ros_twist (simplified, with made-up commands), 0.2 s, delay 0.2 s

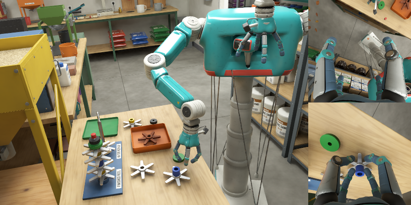R 543 -275 916, 13 -13 -98, 99 3 13, 34, tips 0 -23 123, 24 0 123, 0 24 123, -24 0 123. L 419 -18 1305, 0 0 -100, 0 -100 0, 126, tips 0 73 123, 73 0 123, 0 -73 123, -73 0 123. Base. Camera 1358 -209 1597, -87 -19 -46, -17 98 -8

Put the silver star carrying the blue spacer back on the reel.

right_twist: {linear: {x: 0.011, y: -0.009, z: -0.113}, angular: {x: 0.00, y: 0.00, z: 0.04}}
right_gripper: {position: 0.034}
right_thumb: {thumb_x: 0.000, thumb_y: 0.000, thumb_z: 0.000}
right_index: {index_x: 0.000, index_y: 0.000, index_z: 0.000}
right_middle: {middle_x: 0.000, middle_y: 0.000, middle_z: 0.000}
right_ring: {ring_x: 0.000, ring_y: 0.000, ring_z: 0.000}
left_twist: {linear: {x: 0.000, y: 0.000, z: 0.000}, angular: {x: 0.00, y: 0.00, z: 0.00}}
left_gripper: {position: 0.126}
left_thumb: {thumb_x: 0.000, thumb_y: 0.000, thumb_z: 0.000}
left_index: {index_x: 0.000, index_y: 0.000, index_z: 0.000}
left_middle: {middle_x: 0.000, middle_y: 0.000, middle_z: 0.000}
left_ring: {ring_x: 0.000, ring_y: 0.000, ring_z: 0.000}
cmd_vel: {linear: {x: 0.000, y: 0.000}, angular: {z: 0.00}}
